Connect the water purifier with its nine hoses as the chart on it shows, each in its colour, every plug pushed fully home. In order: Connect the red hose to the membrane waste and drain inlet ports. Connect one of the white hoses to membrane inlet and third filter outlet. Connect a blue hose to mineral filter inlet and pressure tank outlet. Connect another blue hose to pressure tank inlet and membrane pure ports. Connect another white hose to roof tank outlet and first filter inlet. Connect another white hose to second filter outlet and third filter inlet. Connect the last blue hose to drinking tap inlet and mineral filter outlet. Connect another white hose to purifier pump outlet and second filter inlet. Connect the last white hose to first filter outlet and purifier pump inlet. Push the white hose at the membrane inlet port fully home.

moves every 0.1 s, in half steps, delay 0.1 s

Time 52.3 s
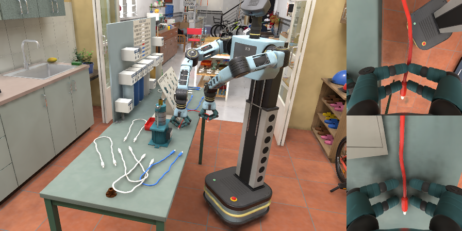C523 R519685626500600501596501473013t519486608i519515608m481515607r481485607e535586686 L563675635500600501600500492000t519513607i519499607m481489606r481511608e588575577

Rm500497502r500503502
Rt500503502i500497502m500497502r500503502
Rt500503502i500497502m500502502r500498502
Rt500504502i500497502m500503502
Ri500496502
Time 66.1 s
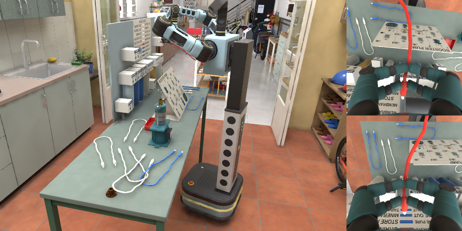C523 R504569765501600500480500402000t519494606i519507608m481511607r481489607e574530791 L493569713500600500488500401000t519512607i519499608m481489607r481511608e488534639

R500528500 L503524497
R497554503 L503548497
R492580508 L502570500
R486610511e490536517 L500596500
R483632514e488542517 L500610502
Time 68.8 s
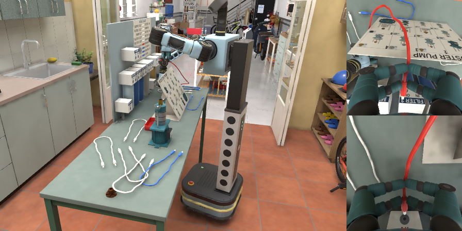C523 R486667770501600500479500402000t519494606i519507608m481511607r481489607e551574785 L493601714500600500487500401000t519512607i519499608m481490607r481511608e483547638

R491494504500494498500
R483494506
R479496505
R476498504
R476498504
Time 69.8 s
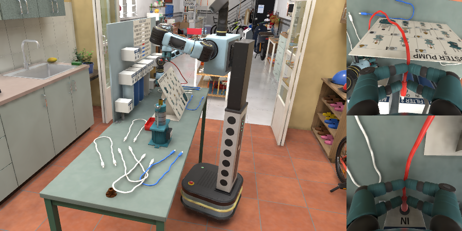C523 R480666771502600499482500402000t519494606i519507608m481511607r481489607e547578779 L494601714499600500487500401000t519512607i519499608m481490607r481511608e483547638

R484500504
R486500501
R488498503
R486498503
hold
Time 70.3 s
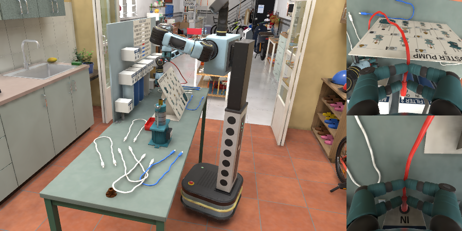C523 R479666771501600499482500402000t519494606i519508608m481511607r481489607e546579778 L493601713499600500487500401000t519512607i519499608m481490607r481511608e483547638

R484498504
hold
hold
R486498503
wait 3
R496496501
R504496499t500505495i500489489m500488490r500512490
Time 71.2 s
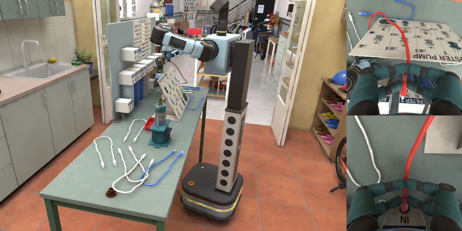C523 R479666771501600500482500402000t519494606i519508608m481511607r481489607e546579778 L494601713499600500487500401000t519512607i519499608m481490607r481511608e483547638

R506496499t500494500i500502497m500499498r500501498
Rt500488503i500511501m500507502r500492502
Rt500487504i500512502m500508502r500492502
R505496497t500490503i500512502m500508502r500492502
R509490496t500497501i500505501m500504501r500496501
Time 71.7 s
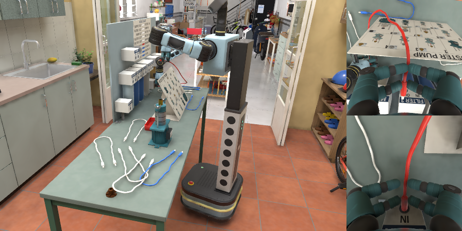C523 R479666771502600500482500402015t519484608i519515608m481516608r481484608e547578780 L492601714500600500487500401000t519512607i519499608m481490607r481511608e483547638

R516482496i500501500r500499500
R522462497
R530442495
R537414493
R544390494500502498500e537428543 Le500500502
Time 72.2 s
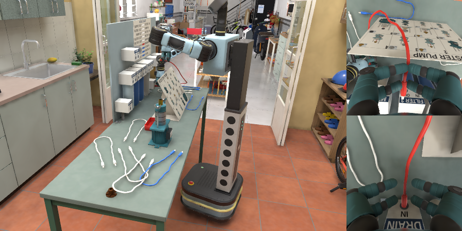C523 R482661771502600500482500402023t519481609i519520609m481520609r481481609e550573784 L493601714500600500487500401000t519512607i519499608m481490607r481511608e483547638

R548368493e544420541
R550356494e549416536
R551350496500502498500e552422531 L502500501
R549352501e553428525 L502500508
R545358516 L500500525
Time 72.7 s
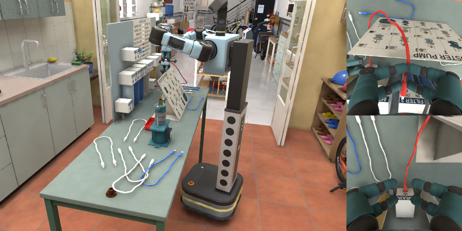C523 R491634770501600500481500402023t519481609i519520609m481520609r481481609e560556793 L493601714500600500487500401000t519512607i519499608m481490607r481511608e483547638

R541368536 L496502546
R535382562 L493504578
R527396582500502498500 L491512601
R521416592e533480511 L483528613502500500500e525518607
R517434589e524484505 L474548607e526530603
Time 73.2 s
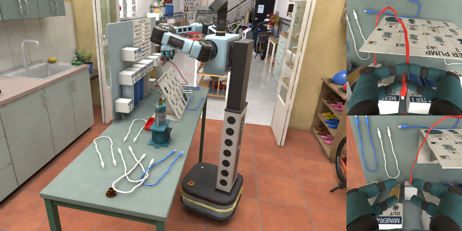C523 R499607779501600500480500402023t519481609i519520609m481520609r481481609e573546799 L491602725500600499487499401000t519512607i519499608m481490607r481511608e484548650

R513454571 L462570585e523542583
R507468550 L456584559e518548561
R504482524501500498500 L456586533
R502490508 L460576515
L470556505
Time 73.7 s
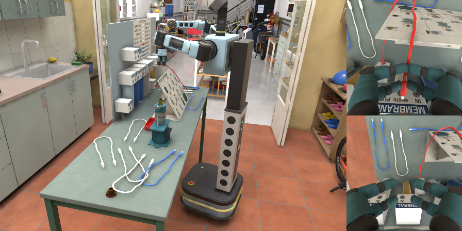C523 R501597793502600499479500402023t519481609i519520609m481520609r481481609e577544800 L484616743501600499487499401000t519512607i519499608m481490607r481511608e489556667

L484536502
L494518499
hold
hold
hold
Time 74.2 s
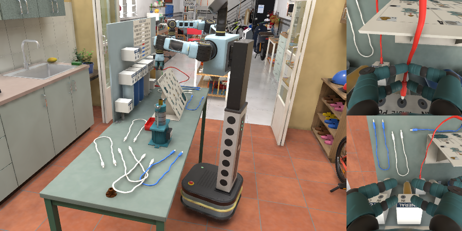C523 R501597794502600500479500402023t519481609i519520609m481520609r481481609e577544800 L480624744501600500487500401000t519513607i519499608m481490607r481511608e489560668

hold
hold
hold
R499498496 L499500496
hold
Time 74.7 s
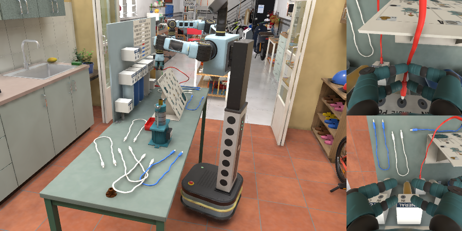C523 R501597794502600500479500402023t519481609i519520609m481520609r481481609e577544800 L480624744500600500487500401000t519513607i519499608m481490607r481511608e489560668

R501498494
hold
hold
hold
hold
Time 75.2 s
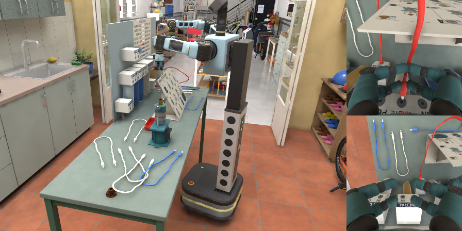C523 R501597793502600500479500402023t519481609i519520609m481520609r481481609e577544799 L480624744500600500487500401000t519513607i519499608m481490607r481511608e489560668

Lt500487490
L496498499
L490496502
L484496504
L480498503
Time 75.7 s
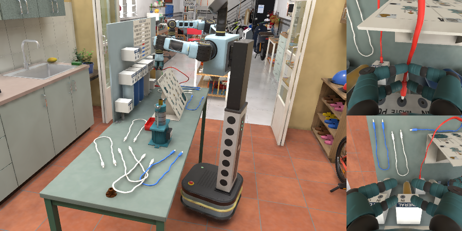C523 R501597793502600500479500402023t519481609i519520609m481520609r481481609e577544799 L479624745500600500487500401000t519512607i519499608m481490607r481511608e489560669

L478500503
L478500501
L478500501
L480500501
hold
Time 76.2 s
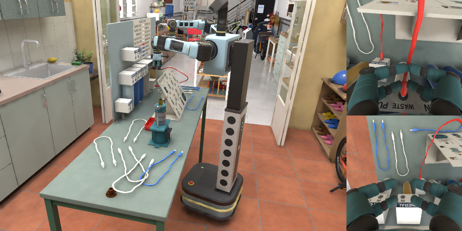C523 R502596793502600500479500402023t519481609i519520609m481520609r481481609e577544799 L475624746501600500487500401000t519512607i519499608m481490607r481511609e490561671

L485500499
L484502500500502500500
R496502499 L482502500
L480500501
L484500500500500500500
